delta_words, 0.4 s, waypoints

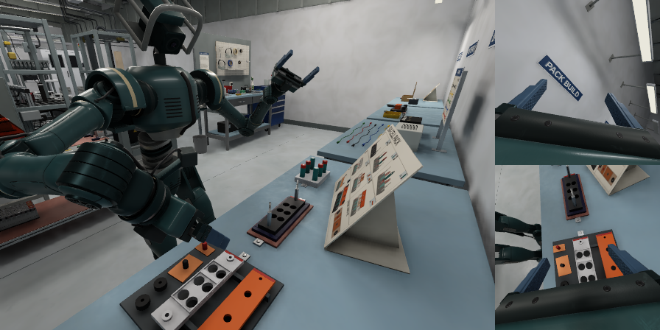R -89 270 344, 38 76 52, 80 1 -59, 110. L 197 -28 881, 47 -60 -65, -87 -43 -24, 110. Base. Camera 428, 0 38 92, 100 -1 0

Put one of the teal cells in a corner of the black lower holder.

R right 0 L right 62 down 111 near 25 tipaway 24 ccw 14 tipleft 18 B500500500
